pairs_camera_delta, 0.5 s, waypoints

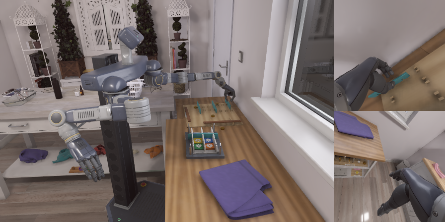R -297 234 893, 6 92 40, 79 20 -57, 96, tips 15 -12 123, 21 106 124, 4 106 125, -13 107 122, -28 104 102. L 514 -92 1858, 5 92 40, -100 4 5, 16, tips 15 -31 124, 24 -63 126, 6 -62 125, -10 -40 66, -21 -39 60. Base. Camera 755, -5 -92 -40

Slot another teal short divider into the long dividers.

R: rotation rx=+0.1 ry=+0.0 rz=+0.0 | L: position x=+0 y=+29 z=+14 rotation rx=-0.1 ry=-0.5 rz=-0.1 grip=+1 thumb thumb_x=+0 thumb_y=+0 thumb_z=+0 ring ring_x=+0 ring_y=+0 ring_z=+0 little little_x=+1 little_y=+0 little_z=-1 | base forward=+0 left=+0 turn_left=+0.0
